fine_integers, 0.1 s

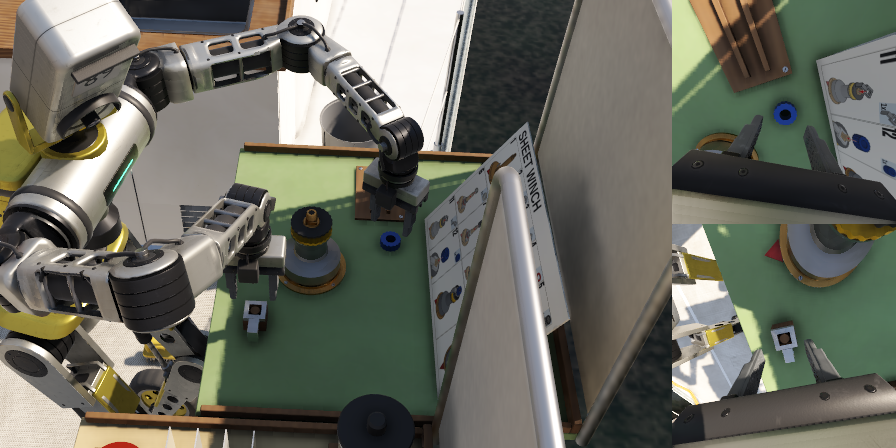R 330 -29 88, 0 0 -100, 98 21 0, 56. L 522 212 66, 0 1 -100, 95 -32 0, 58. Base. Camera 637 -815 1184, -14 66 -74, 97 25 3
33017,-2941,8783,19674,24445,-18,5573,52159,21150,6596,-25490,-18249,-118,5790,0,0,0

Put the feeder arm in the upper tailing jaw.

33049,-2968,8838,19716,24441,-21,5573,52563,21354,6179,-25491,-18406,-22,5789,-20,1,1
